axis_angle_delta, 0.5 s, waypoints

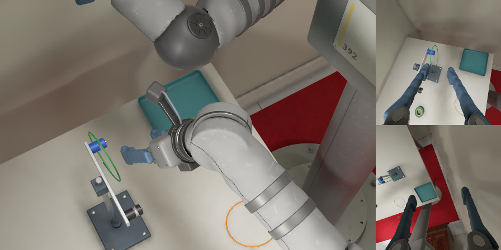R 412 -469 1193, 0 0 -100, -36 -93 0, 124. L 506 -142 1097, 22 -55 -81, -97 -1 -26, 50. Camera 703 263 2104, -25 -35 -90, -79 61 -2

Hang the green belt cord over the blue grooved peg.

done
